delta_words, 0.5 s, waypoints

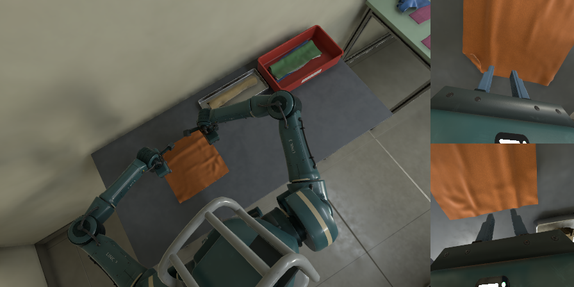R -122 1072 362, -6 100 -4, -53 0 85, 36. L -308 1073 236, 6 100 4, 52 0 -85, 36. Base. Camera 1133, -8 95 30, 100 9 0

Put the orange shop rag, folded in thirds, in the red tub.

R right 27 down 4 near 69 tipaway 2 ccw 1 tipright 3 L right 33 down 3 near 63 tipnear 2 ccw 1 tipleft 3 B500500500
